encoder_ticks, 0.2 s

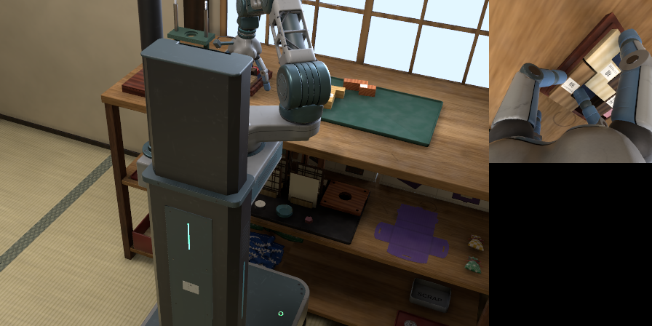R joints 63 -101 46 77 -5 53 47, 511 171 828, 2 9 -100, 100 -9 2, 23, tips 0 -21 156, 99 0 155, 0 20 156, -97 0 156. Torso joints 544. Base. Camera -1109 -482 1737, 75 29 -59, 38 -92 3
2762,901,2568,2926,1992,2650,2588,23,0,-21,156,99,0,155,0,20,156,-97,0,156,544,0,0,2048

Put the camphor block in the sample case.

2759,902,2570,2926,1996,2653,2587,27,0,-24,156,97,0,156,0,23,156,-97,0,155,544,0,0,2048
